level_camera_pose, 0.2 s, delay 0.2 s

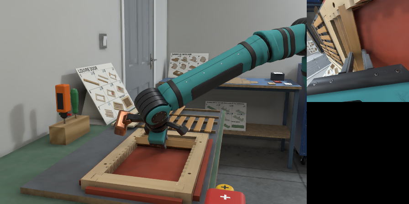R 35 338 973, 17 71 68, -19 70 -69, 25. Camera 387, 0 20 98, 100 0 0
R509584493517571568481570431025

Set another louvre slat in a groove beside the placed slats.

R509585493517571568482570431038
